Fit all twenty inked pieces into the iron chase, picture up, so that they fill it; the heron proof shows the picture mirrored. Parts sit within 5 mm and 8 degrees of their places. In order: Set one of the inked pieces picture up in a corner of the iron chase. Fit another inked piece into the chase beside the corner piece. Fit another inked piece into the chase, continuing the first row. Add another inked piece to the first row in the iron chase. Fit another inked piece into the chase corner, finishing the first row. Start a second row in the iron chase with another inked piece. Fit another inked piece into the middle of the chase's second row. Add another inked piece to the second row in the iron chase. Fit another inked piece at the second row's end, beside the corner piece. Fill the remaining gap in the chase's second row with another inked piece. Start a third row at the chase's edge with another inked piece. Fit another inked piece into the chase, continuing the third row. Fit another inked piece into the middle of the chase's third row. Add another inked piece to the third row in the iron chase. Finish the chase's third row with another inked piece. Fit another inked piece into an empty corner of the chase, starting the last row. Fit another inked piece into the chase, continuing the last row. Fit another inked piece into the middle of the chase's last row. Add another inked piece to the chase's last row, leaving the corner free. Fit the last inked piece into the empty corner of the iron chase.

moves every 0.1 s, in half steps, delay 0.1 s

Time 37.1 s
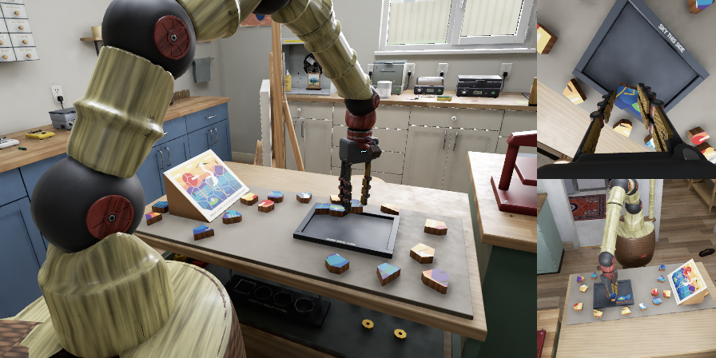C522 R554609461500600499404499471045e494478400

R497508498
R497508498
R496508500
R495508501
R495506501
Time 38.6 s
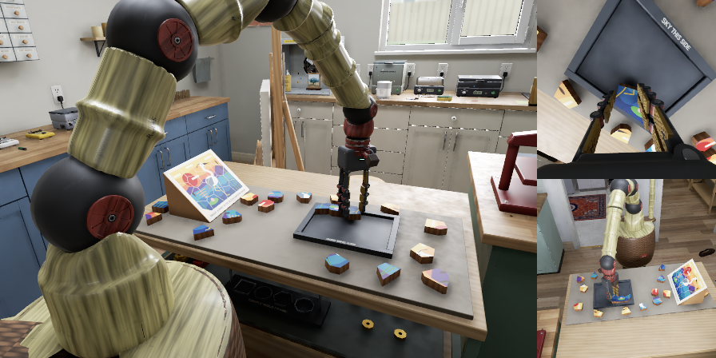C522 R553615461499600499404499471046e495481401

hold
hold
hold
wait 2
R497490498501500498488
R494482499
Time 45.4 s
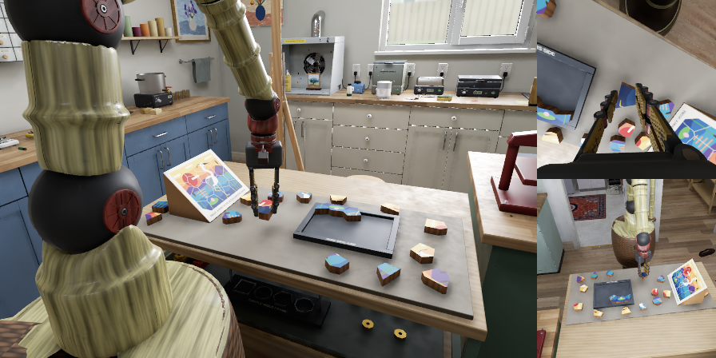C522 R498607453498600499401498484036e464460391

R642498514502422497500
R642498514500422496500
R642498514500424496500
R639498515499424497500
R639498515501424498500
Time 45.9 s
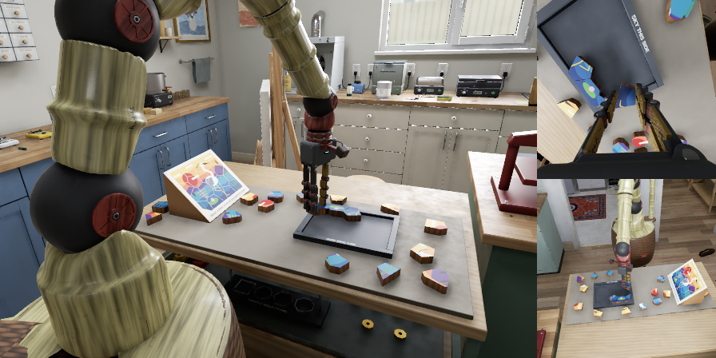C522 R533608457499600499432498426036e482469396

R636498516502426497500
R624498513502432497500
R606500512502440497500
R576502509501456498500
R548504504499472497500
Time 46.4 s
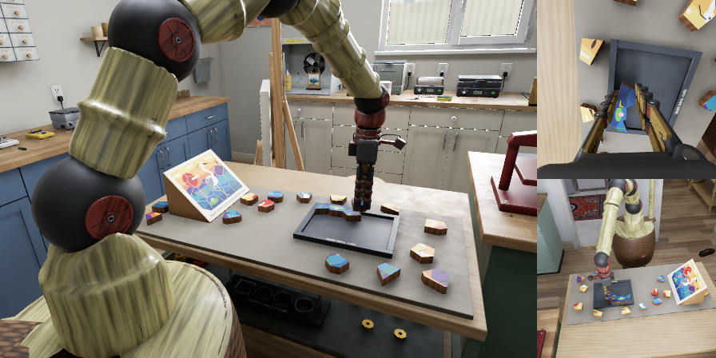C522 R563608460498600500480499402036e498481399

R521502503499486497500
R506502501
R498500499
hold
hold
hold
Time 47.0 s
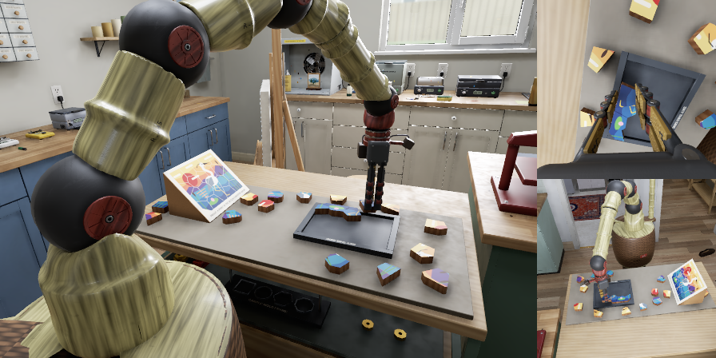C522 R566610461499600499486499401036e500483400

hold
hold
R494496499
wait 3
R498498496
R497502498
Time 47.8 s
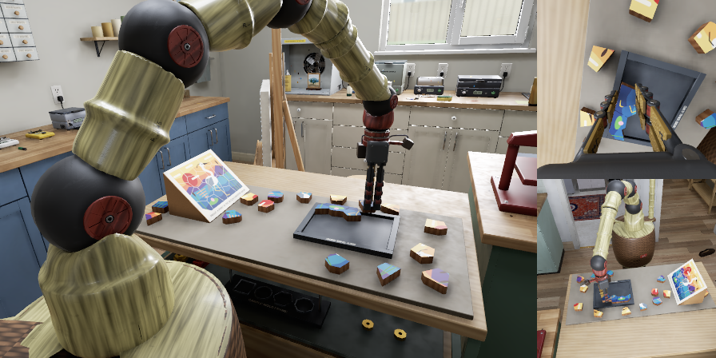C522 R565610461499600499486499401036e500483400

R497506498
R498510499
R498510499
R495508497
R492506498
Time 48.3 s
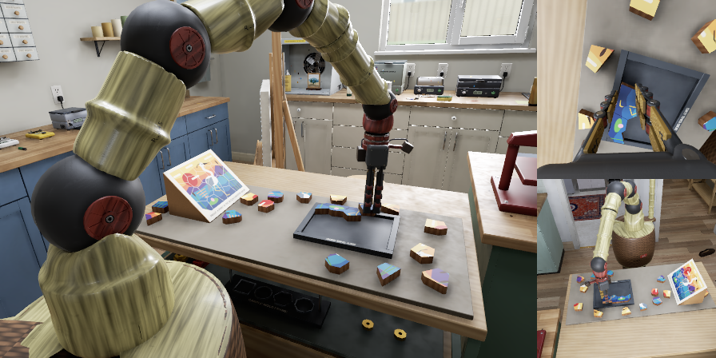C522 R565613461499600499486499401036e500485401

R492506498
R496506500
R498506499
R498506499
R498508499
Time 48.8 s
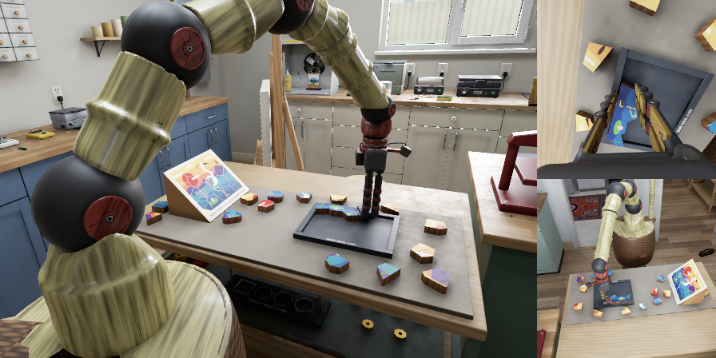C522 R564615461499600499486499401036e501485402

R497508498
hold
hold
R499498497501500498510
R499498497501500498509
hold
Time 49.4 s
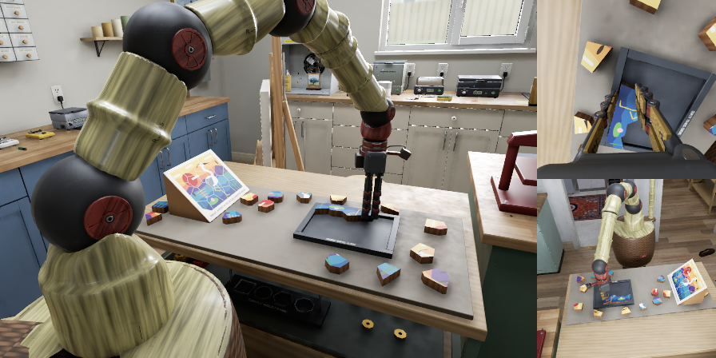C522 R564617461500600499486499401036e501486402

hold
R498498499
hold
hold
hold
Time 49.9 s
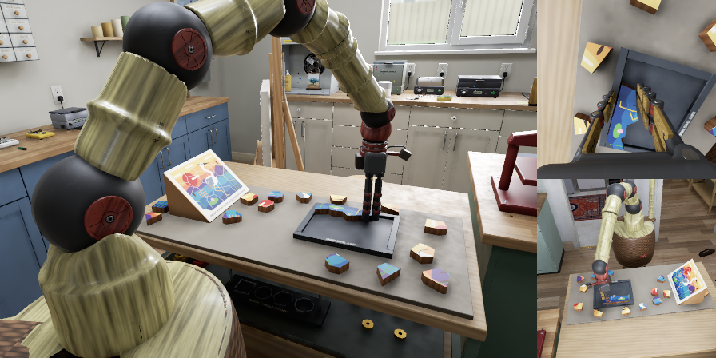C522 R565617461500600500486500401045e501486402

hold
R497490498
R497484498500500500510
R497474498
R495470497
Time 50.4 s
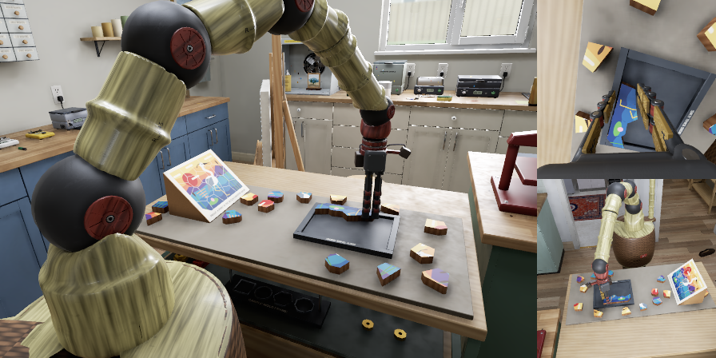C522 R564615461500600500486500401045e500485401

R485468498500502500500
R468466500500504500500
R439462502500504500500
R415458504500504500500
R391452505500504500500
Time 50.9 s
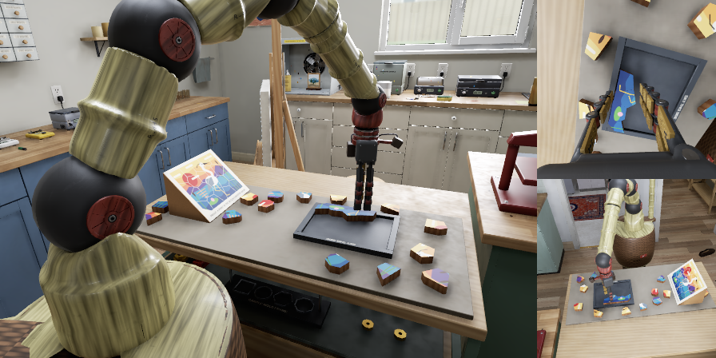C522 R556608462500600500484500401055e495479400

R377448506500504500500
R370446506499504502500
R368448505499504502500
R369450508499504502500
R368452510
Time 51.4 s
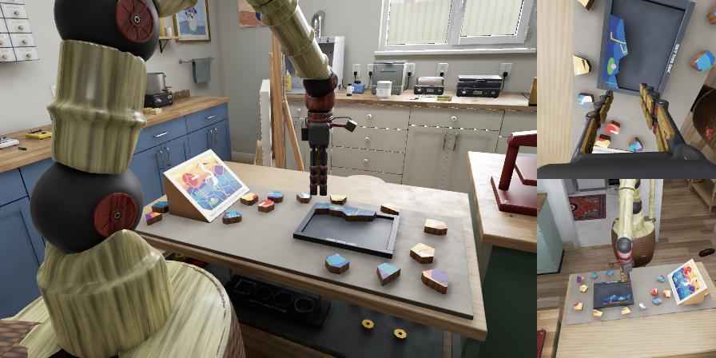C522 R526595463501600500481500402055e477465395

R366452509501502503500
R366454509501504503500
R365456511
R364458512498502503500
R363460514498502503500
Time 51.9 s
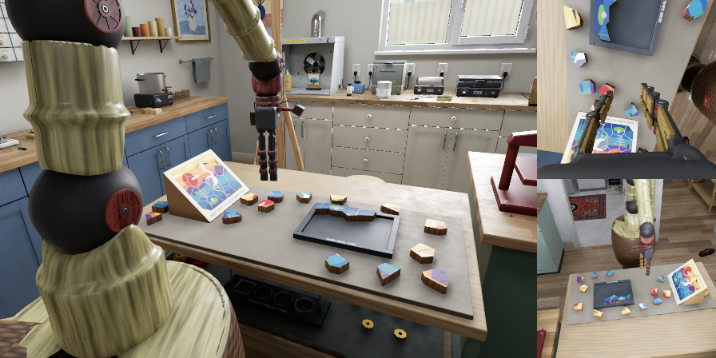C522 R489584467501600500478500403055e455453387

R363462514499504502500
R365466515
R363468514501502503500
R364474517500502504500
R365478519501504503500
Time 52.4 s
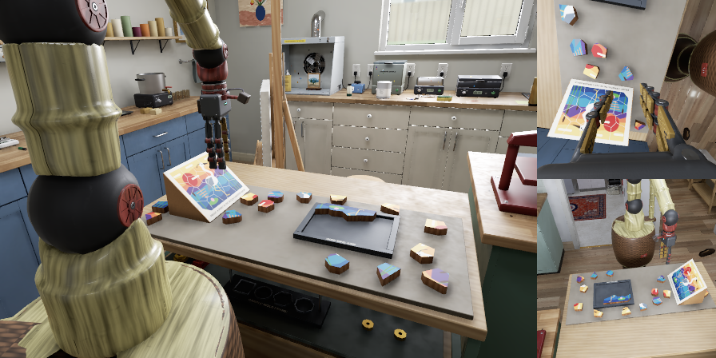C522 R455576471501600500475500403055e442450382

R363486523501504503500
R362492525501504503500
R365504527
R369520531499504502500
R380544537501504503500
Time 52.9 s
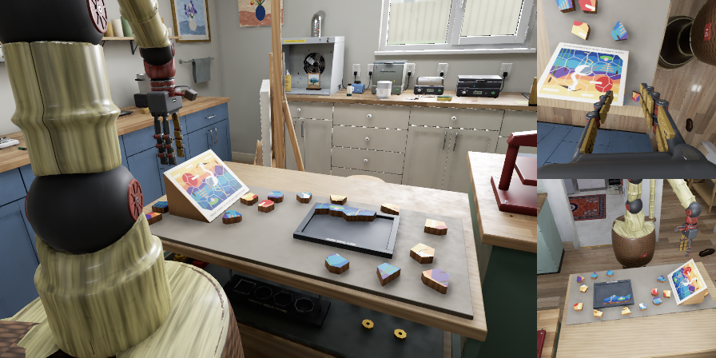C522 R421576477502600500472500404055e431452388

R394566541501506503500
R423592541501506503500
R454610540501504503500
R486614536501504503500
R505604531
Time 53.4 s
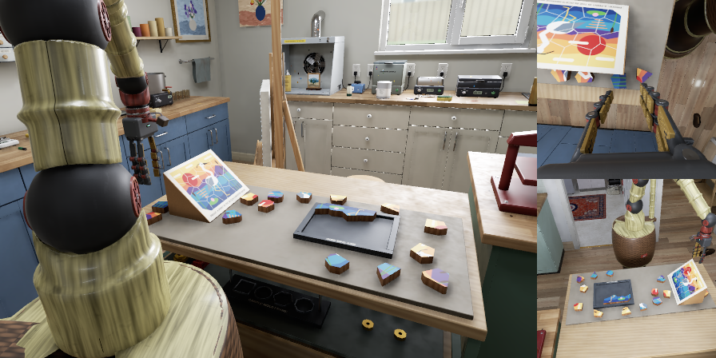C522 R403597486501600499468499405055e422462402

R516578521
R515556511
R508528507
R504516500
hold
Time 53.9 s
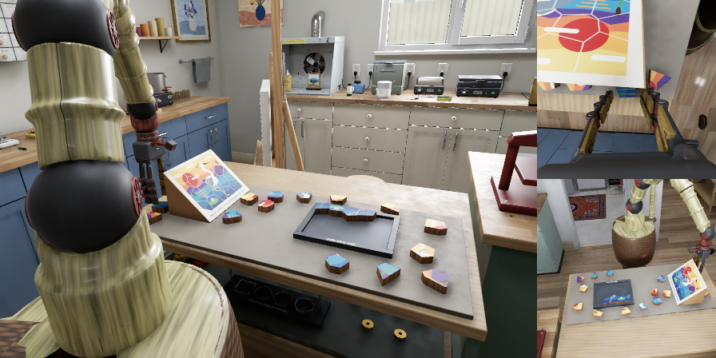C522 R405612491501600499467499406055e421472413

hold
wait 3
R504498498
R505498499
hold
R504496498
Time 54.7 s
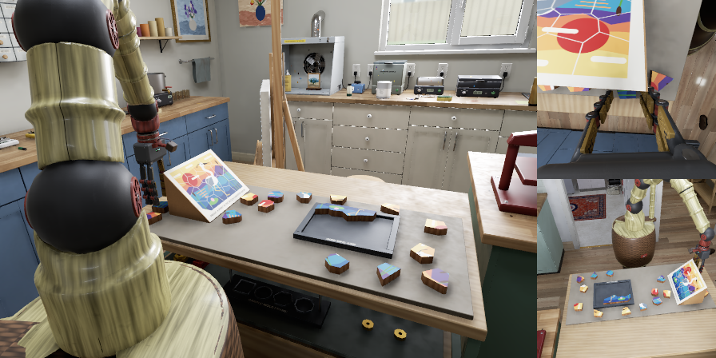C522 R406613491501600499467500406055e421472414

hold
hold
R501504498
R500514500
R500522500
R501522498
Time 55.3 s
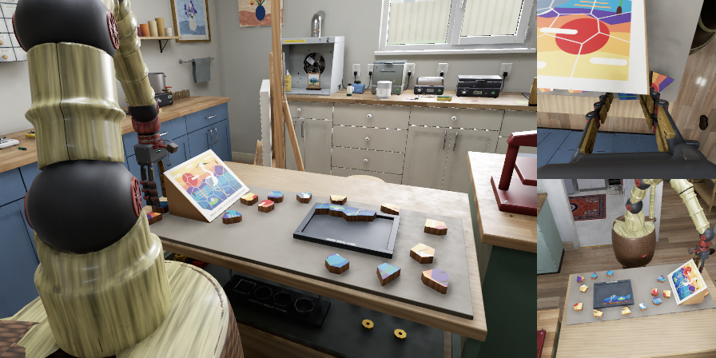C522 R406615491501600499467500406055e421474415

R502514497
R501504498
R501498498502502501500
R501496498502502501479
hold
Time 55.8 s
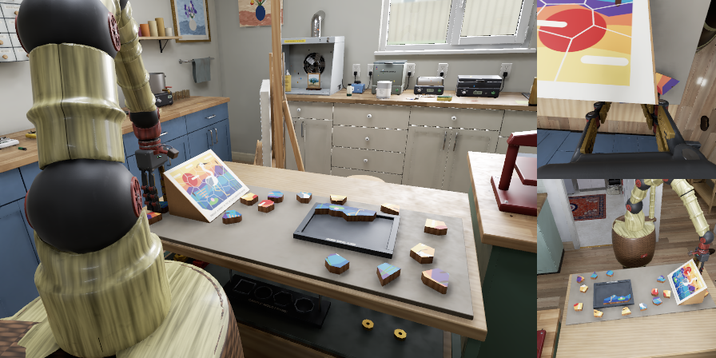C522 R406619491500600500467500406055e421475416

hold
hold
hold
hold
hold
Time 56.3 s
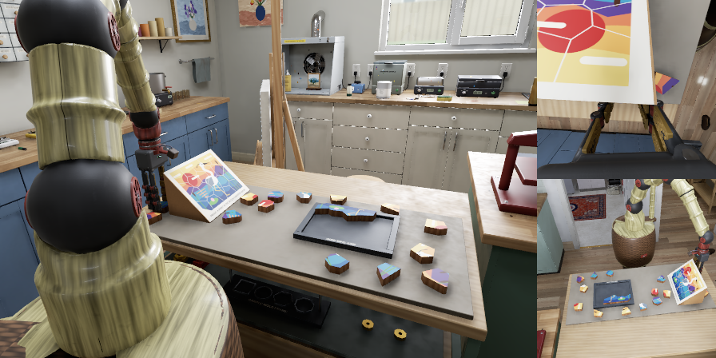C522 R406618491500600500466500406044e421475416

hold
hold
hold
R501482498
R498460499500504500500
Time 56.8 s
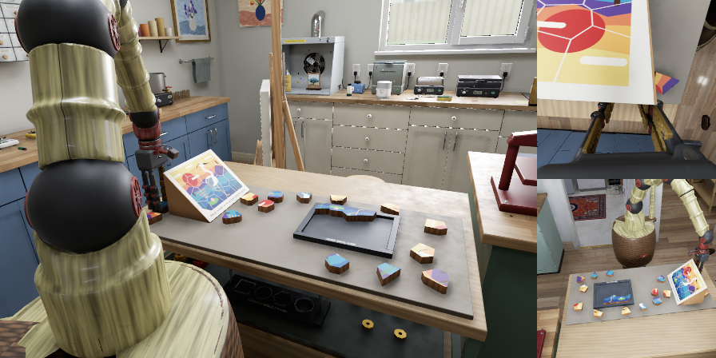C522 R406618491500600500466500406043e421475416

R491424500500514500500
R486394497500524500500
R483366497500538500500
R490354494499554502500
R515360490497572501500
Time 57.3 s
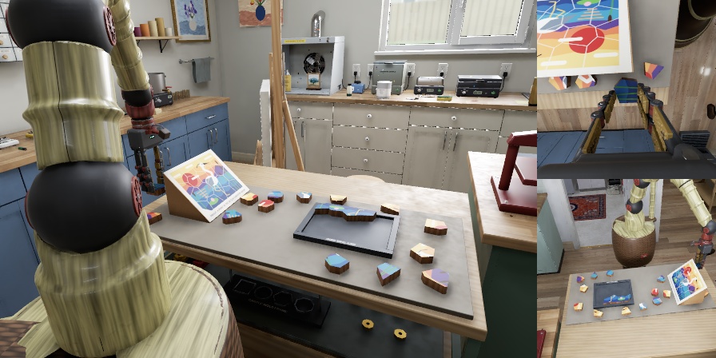C522 R403595491500600501448501415043e422463404

R547378483497584501500
R586410475497588501500
R614438470500586500500
R630468466498578499500
R633484468498570499500
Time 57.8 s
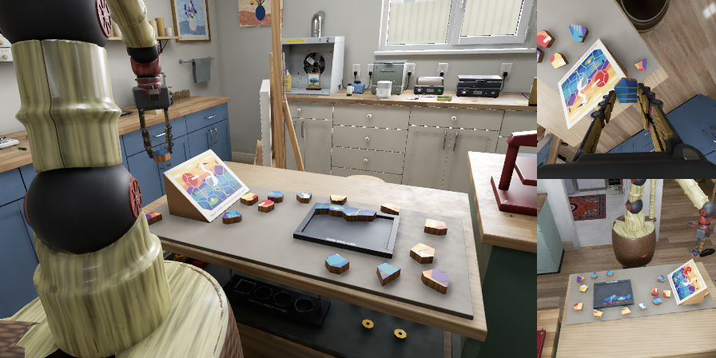C522 R420572486499600500405500469043e432453391

R633500468498562499500
R635510469499558497500
R633518468499554497500
R633522468499552497500
R634524471501550498500
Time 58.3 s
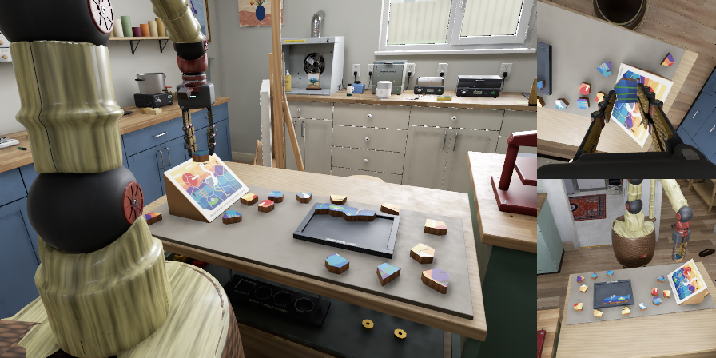C522 R449573479499600499401499517043e441451388

R635528469501548498500
R632532470499546497500
R632534470499546497500
R631536471499546497500
R631538471501544498500
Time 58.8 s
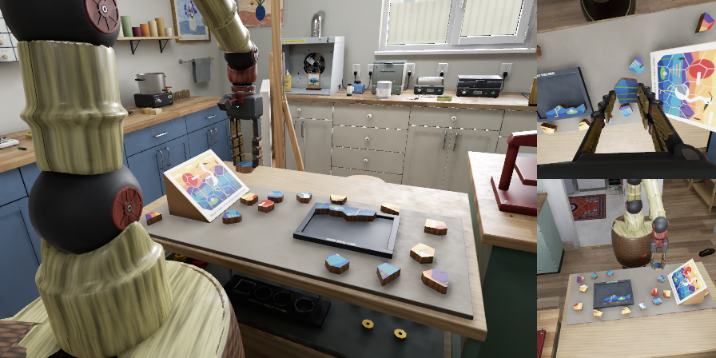C522 R482580472499600500417499556043e453454388

R630538470499544497500
R630538470499546497500
R629538472499546497500
R630538473501546498500
R629540472501548498500
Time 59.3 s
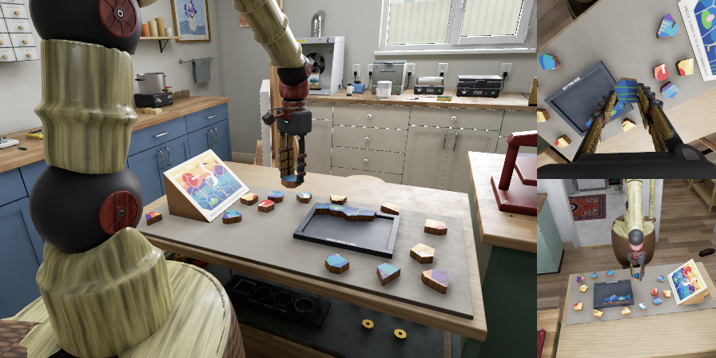C522 R518591465499600499448500586043e473462393

R629540472499548497500
R628540474499550497500
R628538477500554496500
R628536474500558496500
R625532475499562497500
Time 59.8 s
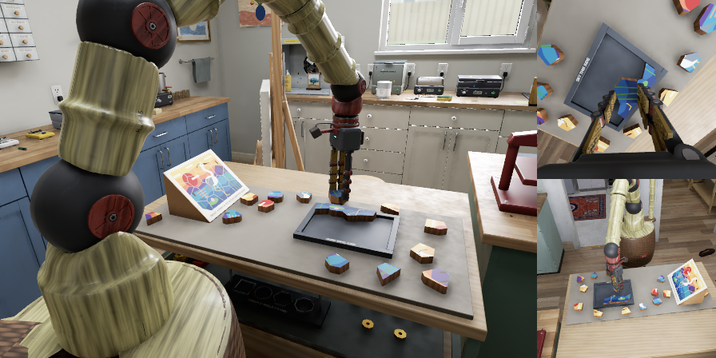C522 R550602459499600499491500600043e492474396

R614528478501562498500
R599524483501560498500
R569516489500548496500
R543508493499532497500
R516504496499516497500
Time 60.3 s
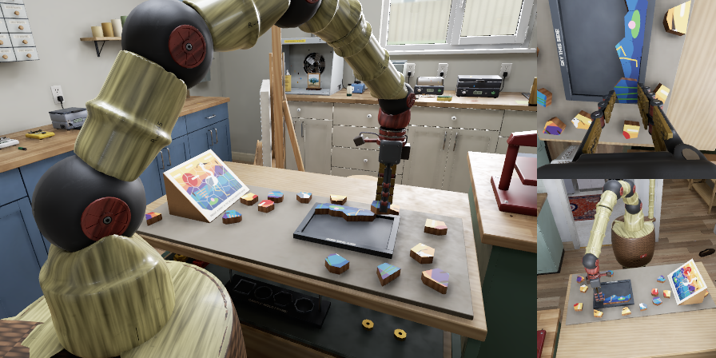C522 R575608454499600499538501592043e504485397

R505502499501506498500
R498502499
hold
hold
hold
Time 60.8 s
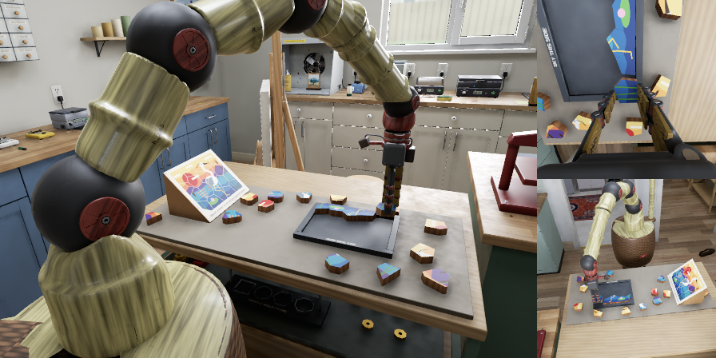C522 R576609454500600500542500591043e505485397

hold
hold
R497494498
R494494499
hold
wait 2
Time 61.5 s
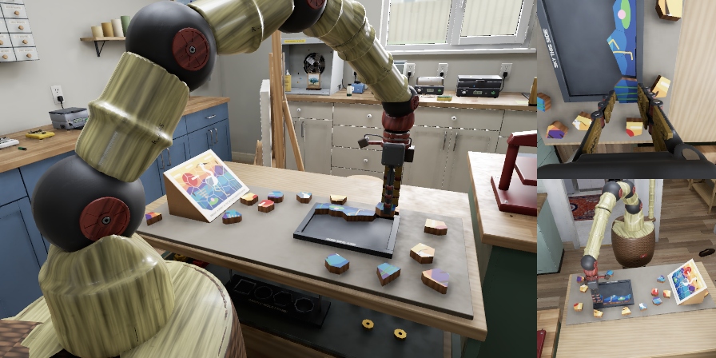C522 R576609454500600500542500591043e505485397

R497498498
R495502497
R495506497
R497508498
R497508498
R496508500
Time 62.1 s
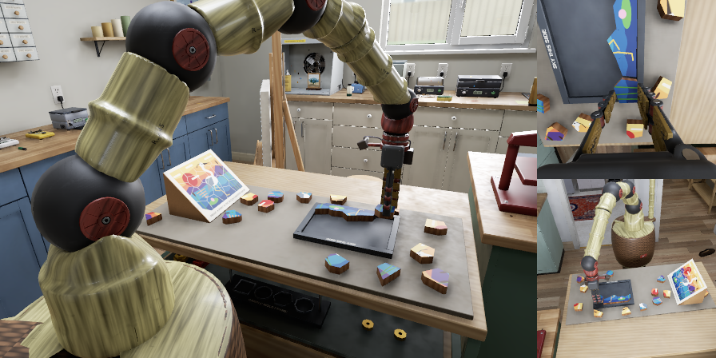C522 R575611454500600500542501591043e505486397

R495508501
R495508501
R496506500
R497506498
R499506497
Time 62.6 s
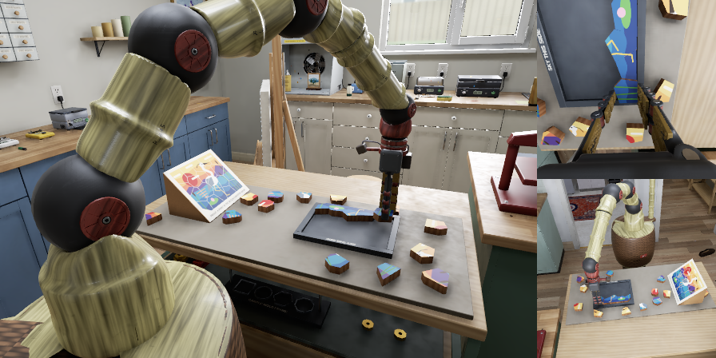C522 R575614455500600500542501591043e506487398

R499508497
R498506499
R498504499
hold
hold
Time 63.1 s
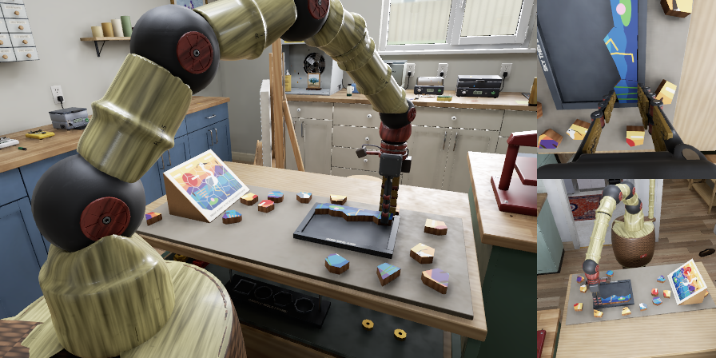C522 R575617455500600500542501591043e506489399

R497496498500500500510
R497496498500500500509
hold
hold
hold
hold
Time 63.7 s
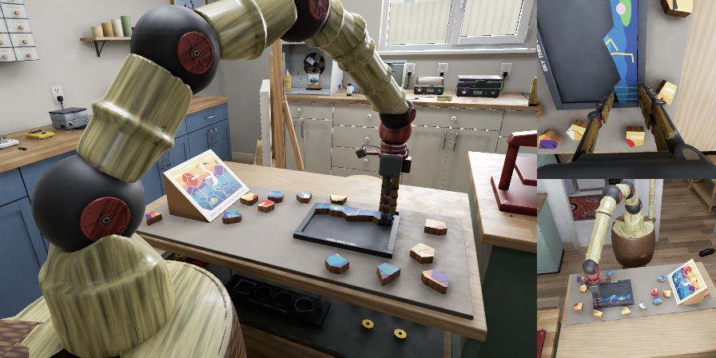C522 R575617455500600499542501591053e506489399

hold
hold
R499490497
R499484497500500500503
R498476496
R493474496500502500500
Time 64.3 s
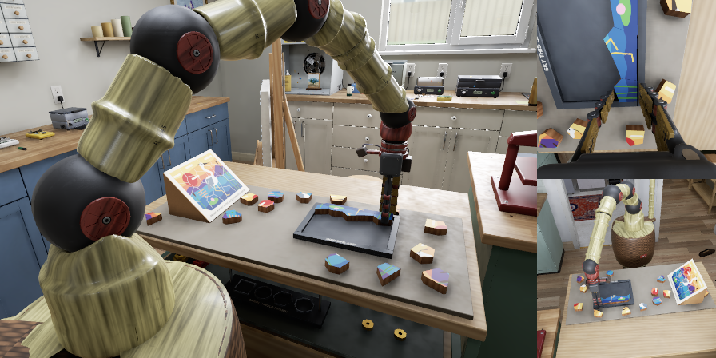C522 R575616455500600499542501591052e506488398

R486474488500504500500
R476480477500506500500
R460486457500512500500
R442492440500518500500
R425494422500524500500
